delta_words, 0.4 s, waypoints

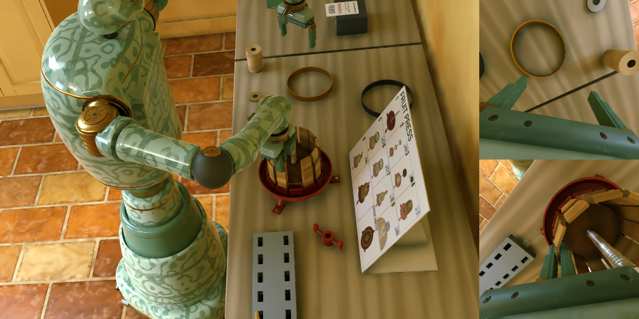R -67 1341 1168, 0 100 -1, 51 1 86, 7. L 12 1337 1714, 0 100 0, -74 0 67, 110. Base. Camera 1489, -10 74 67, 99 13 0

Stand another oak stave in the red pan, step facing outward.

R right 0 open 18 L right 0
